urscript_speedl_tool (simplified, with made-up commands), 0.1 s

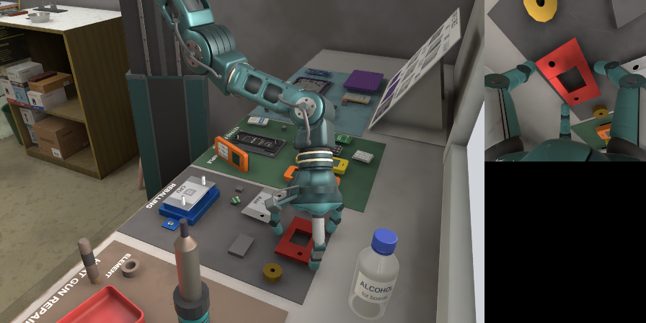R 126 497 518, 0 100 0, -5 0 100, 103, tips 0 -60 153, 52 30 153, -52 30 153. Base. Camera 518, 0 53 85, 100 0 0

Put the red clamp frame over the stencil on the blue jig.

speedl(in_tool([0.000, 0.000, 0.000, 0.00, 0.00, 0.00]), a=5)
rq_move(76)
set_thumb([0.000, 0.000, 0.000])
set_index([0.000, 0.000, 0.000])
set_middle([0.000, 0.000, 0.000])
set_base([0.000, 0.000, 0.00])
